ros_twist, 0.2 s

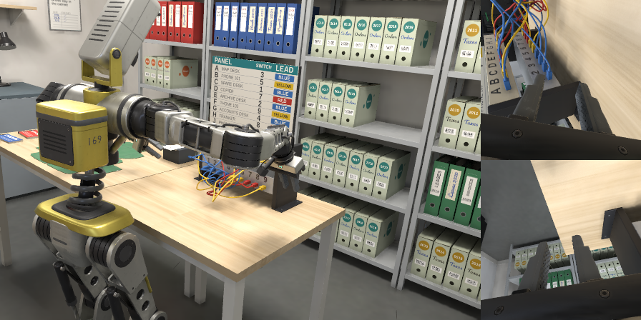R 362 -485 185, 49 -9 -87, 17 98 0, 29. L 497 177 133, 12 -89 -43, 22 45 -87, 40. Base. Camera -805 -940 647, 84 46 -30, 50 -86 7

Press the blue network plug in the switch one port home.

finished: true
